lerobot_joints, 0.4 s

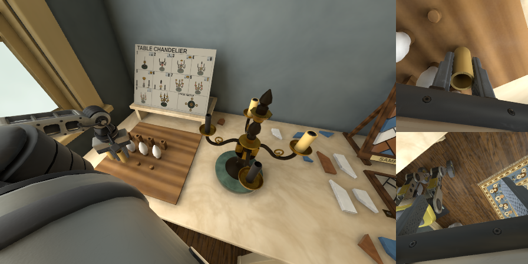R joints 24 116 14 110 129 -115 26, 250 -390 441, 0 0 -100, 0 -100 0, 110. L joints 98 121 -121 117 -106 71 -115, 186 508 48, 0 1 -100, -91 42 0, 25. Torso joints 473. Base. Head 36 44. Camera 106 49 511, 58 43 -69, 59 -80 0
{"right_j1.pos": 23.9, "right_j2.pos": 115.6, "right_j3.pos": 13.8, "right_j4.pos": 109.6, "right_j5.pos": 128.9, "right_j6.pos": -115.0, "right_j7.pos": 26.3, "right_grip.pos": 100, "left_j1.pos": 98.3, "left_j2.pos": 120.8, "left_j3.pos": -121.3, "left_j4.pos": 117.1, "left_j5.pos": -106.2, "left_j6.pos": 70.6, "left_j7.pos": -114.7, "left_grip.pos": 23, "t1.pos": 473.2, "forward.pos": 0.0, "left.pos": 0.0, "turn_left.pos": 0.0, "pan.pos": 36.5, "tilt.pos": 43.7}

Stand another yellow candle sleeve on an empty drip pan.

{"right_j1.pos": 23.9, "right_j2.pos": 115.6, "right_j3.pos": 13.9, "right_j4.pos": 109.5, "right_j5.pos": 129.0, "right_j6.pos": -115.1, "right_j7.pos": 26.2, "right_grip.pos": 100, "left_j1.pos": 98.5, "left_j2.pos": 122.4, "left_j3.pos": -114.7, "left_j4.pos": 121.1, "left_j5.pos": -103.8, "left_j6.pos": 77.5, "left_j7.pos": -113.9, "left_grip.pos": 18, "t1.pos": 472.7, "forward.pos": 0.0, "left.pos": 0.0, "turn_left.pos": 0.0, "pan.pos": 36.4, "tilt.pos": 43.7}
